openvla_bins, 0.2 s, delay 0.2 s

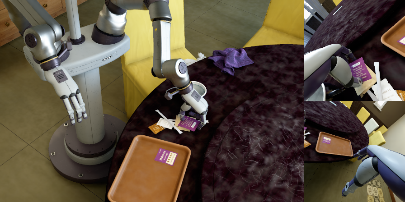R -269 18 1262, -3 72 69, 63 55 -54, 106, tips 16 -12 136, 28 115 137, 6 116 138, -18 116 134. L 161 84 1513, -11 68 73, -90 -38 21, 33, tips 17 -13 137, 26 -87 138, 5 -36 99, -11 -31 89. Camera 1128, 3 -72 -69

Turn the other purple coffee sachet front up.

128 128 128 128 128 128 255 128 128 128 128 128 128 128 128 128 128 128 128 127 128 128 128 128 128 38 128 125 128 128 131 128 128 128 126 128 128 126
